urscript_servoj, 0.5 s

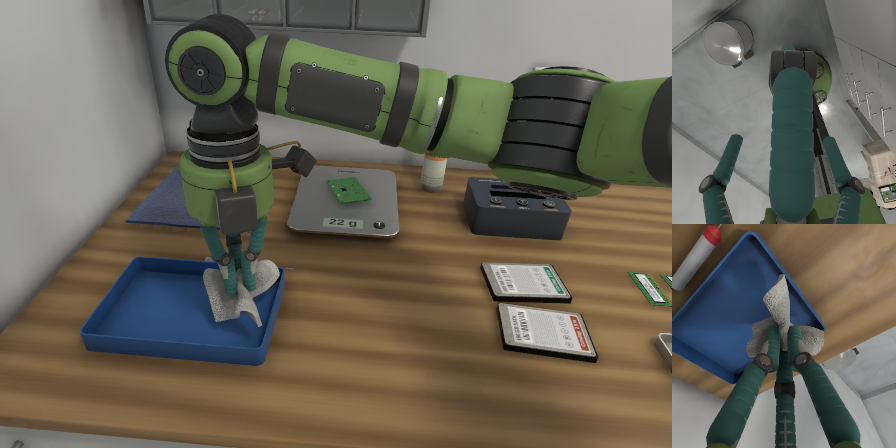R joints 39 58 -24 75 62 -101 -84, 471 -492 74, -1 1 -100, -99 12 1, 9. L joints 108 -1 -88 69 106 -97 71, 472 -74 291, 0 0 -100, 0 -100 0, 102. Torso joints 814. Camera 346 -107 401, 5 -84 -54, -100 -8 3
servoj([0.6773, 1.0180, -0.4240, 1.3029, 1.0792, -1.7572, -1.4640]) # right
rq_move(233) # right
servoj([1.8838, -0.0209, -1.5430, 1.1970, 1.8552, -1.7014, 1.2422]) # left
rq_move(0) # left
set_torso([0.814])

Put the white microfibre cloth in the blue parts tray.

servoj([0.8992, 0.8073, -0.5437, 0.8220, 0.9109, -1.5969, -1.6816]) # right
rq_move(238) # right
servoj([1.8839, -0.0209, -1.5425, 1.1978, 1.8563, -1.7023, 1.2432]) # left
